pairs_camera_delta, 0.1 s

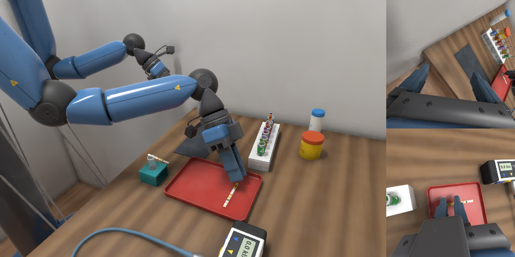R 103 106 565, 37 93 1, -47 19 -86, 18. L -52 -126 870, 67 71 19, 16 10 -98, 94. Camera 1227, -7 -86 -51

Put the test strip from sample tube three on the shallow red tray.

R: rotation rx=+0.1 ry=+0.0 rz=-0.1
